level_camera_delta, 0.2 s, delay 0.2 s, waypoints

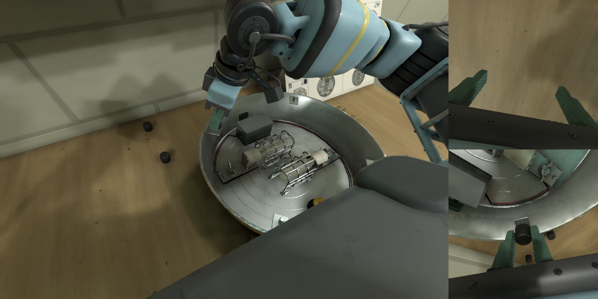R -17 293 318, -25 97 7, -29 -1 -96, 25. L -466 266 -58, 1 100 0, 90 -1 43, 110. Base. Head -26 52. Camera 415, 0 78 62, 100 0 0

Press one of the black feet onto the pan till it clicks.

R500505500500500500475 L500500500500500501500 B500500500 E500500
